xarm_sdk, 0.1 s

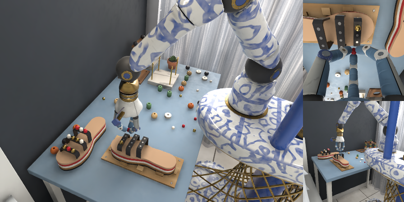R 420 278 898, 0 0 -100, 91 -42 0, 9, tips 0 -13 146, 12 7 146, -10 6 146. Base. Camera 145 742 1490, 29 -70 -65, -90 -43 6
arm.set_servo_cartesian([420.0, 278.1, 897.6, 179.8, -0.1, 65.3])
arm.set_gripper_position(56)
arm.move_thumb(0.0, -12.5, 145.9)
arm.move_index(11.9, 6.9, 145.6)
arm.move_middle(-10.2, 6.0, 145.8)
base.move(0.0, 0.0, 0.0)

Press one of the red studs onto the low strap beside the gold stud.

arm.set_servo_cartesian([425.2, 302.9, 891.0, 179.8, 0.0, 63.3])
arm.set_gripper_position(0)
arm.move_thumb(0.0, -9.8, 144.7)
arm.move_index(8.3, 5.2, 143.5)
arm.move_middle(-6.5, 3.3, 143.7)
base.move(0.1, 0.2, 0.0)
